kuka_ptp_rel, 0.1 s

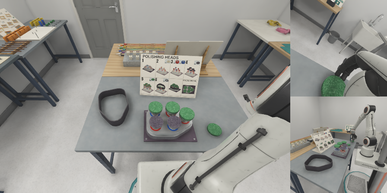R joints 53 13 124 -71 34 90, 316 -476 34, 0 0 -100, -16 -99 0, 77, tips 21 14 177, 34 114 178, 9 112 178, -14 57 94, -30 56 84. Torso joints 528. Base. Camera 19 152 713, 66 -2 -75, -3 -100 0

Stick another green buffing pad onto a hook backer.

PTP_REL {A1 -1.67, A2 -3.07, A3 1.81, A4 1.59, A5 2.46, A6 -1.20}
GRIP(59.4)
SET_thumb({thumb_x 0.2, thumb_y 6.6, thumb_z -1.5})
SET_index({index_x -0.1, index_y -3.3, index_z -1.0})
SET_middle({middle_x 0.0, middle_y -3.8, middle_z -1.5})
SET_little({little_x 0.5, little_y 0.0, little_z -1.2})
